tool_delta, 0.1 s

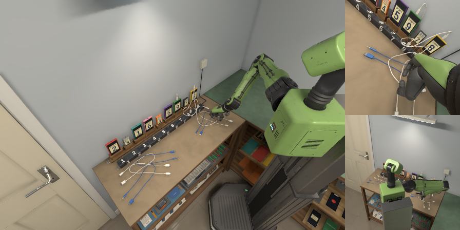R 298 981 902, 8 100 -4, -78 8 62, 5, tips 18 32 106, 18 62 107, 6 43 74, -10 40 66. Base. Camera 1041, -2 72 70, 100 3 0

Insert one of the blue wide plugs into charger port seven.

R498497499500500500500t500499500i500500500m500500500r500500500 B509500500
